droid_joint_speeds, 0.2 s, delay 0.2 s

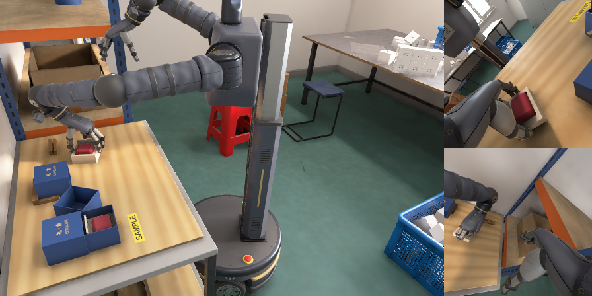R joints 114 14 -83 111 -101 98 -84, 440 40 313, 0 0 -100, 100 0 0, 96, tips 15 -12 123, 21 106 124, 4 106 125, -13 107 122, -28 104 102. L joints 85 26 -104 54 118 -105 -144, 541 229 44, 0 0 -100, 99 13 0, 78, tips 15 0 125, 24 -93 126, 6 -93 125, -10 -40 66, -21 -39 59. Torso joints 669. Base. Camera 82 1177 676, -1 -84 -54, -100 -1 4

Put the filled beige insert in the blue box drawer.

[0.00, 0.00, 0.00, 0.01, 0.00, 0.00, 0.01, 0.00, 0.000, 0.000, 0.000, 0.000, 0.000, 0.000, 0.000, 0.000, 0.000, 0.000, 0.000, 0.000, 0.000, 0.000, 0.000, 0.14, 0.07, 0.09, 0.14, 0.03, -0.14, 0.12, 0.37, 0.000, 0.000, 0.000, 0.000, 0.000, 0.000, 0.000, 0.000, 0.000, 0.000, 0.000, -0.012, 0.003, 0.000, -0.006, 0.000, 0.000, 0.000, 0.00]
